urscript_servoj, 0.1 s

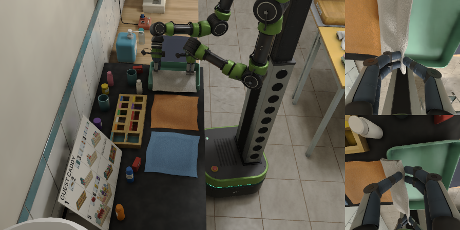R joints -9 7 94 38 -86 112, 521 -82 118, 1 2 -100, -19 -98 -2, 1, tips 0 -8 142, 12 11 145, -12 9 145. L joints -37 -7 110 35 -85 119, 337 -49 119, 0 1 -100, -19 -98 -1, 0, tips 0 8 142, 12 -10 144, -12 -9 144. Torso joints 817. Base. Camera 660 1424 1416, -10 -66 -74, -99 13 2
servoj([-0.1550, 0.1307, 1.6342, 0.6656, -1.4932, 1.9584]) # right
rq_move(253) # right
set_thumb([0.000, -0.008, 0.142]) # right
set_index([0.012, 0.011, 0.145]) # right
set_middle([-0.012, 0.009, 0.145]) # right
servoj([-0.6496, -0.1140, 1.9154, 0.6065, -1.4764, 2.0705]) # left
rq_move(254) # left
set_thumb([0.000, 0.008, 0.142]) # left
set_index([0.012, -0.010, 0.144]) # left
set_middle([-0.012, -0.009, 0.144]) # left
set_torso([0.817])
set_base([0.000, 0.000, 0.0000])

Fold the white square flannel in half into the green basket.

rq_move(255) # right
set_thumb([0.000, 0.014, 0.129]) # right
set_index([0.012, -0.010, 0.135]) # right
set_middle([-0.012, -0.010, 0.136]) # right
servoj([-0.6507, -0.1130, 1.9171, 0.6004, -1.4804, 2.0725]) # left
rq_move(255) # left
set_thumb([0.000, -0.013, 0.129]) # left
set_index([0.012, 0.008, 0.135]) # left
set_middle([-0.012, 0.008, 0.135]) # left
set_base([0.000, 0.000, -0.0001])
